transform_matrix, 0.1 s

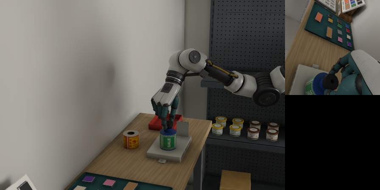R 543 -351 112, 0 1 -100, 77 64 0, 15, tips 12 27 124, 18 67 125, 6 45 62, -10 43 56, -22 42 51. Base. Camera 861 738 589, -20 -93 -31, -98 21 -2
matrix: -0.640 0.768 -0.001 0.543 0.768 0.640 0.005 -0.351 0.005 0.003 -1.000 0.112; gripper: 0.015; thumb: 0.012 0.027 0.124; index: 0.018 0.067 0.125; middle: 0.006 0.045 0.062; ring: -0.010 0.043 0.056; little: -0.022 0.042 0.051
base: 0.000 0.000 0.000

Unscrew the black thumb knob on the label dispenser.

matrix: -0.654 0.757 -0.002 0.543 0.757 0.654 0.006 -0.350 0.006 0.003 -1.000 0.113; gripper: 0.002; thumb: 0.012 0.026 0.124; index: 0.018 0.068 0.125; ring: -0.010 0.043 0.055; little: -0.021 0.042 0.051
